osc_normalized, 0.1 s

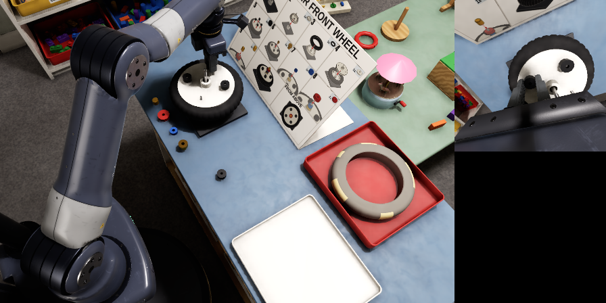R 554 335 110, -1 0 -100, -11 -99 0, 24. Base. Camera 249 -266 843, 24 41 -88, 86 -51 0

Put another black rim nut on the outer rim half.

[-0.003, 0.001, -0.010, 0.000, 0.000, 0.000, 0.99, 0.000, 0.000, 0.000]
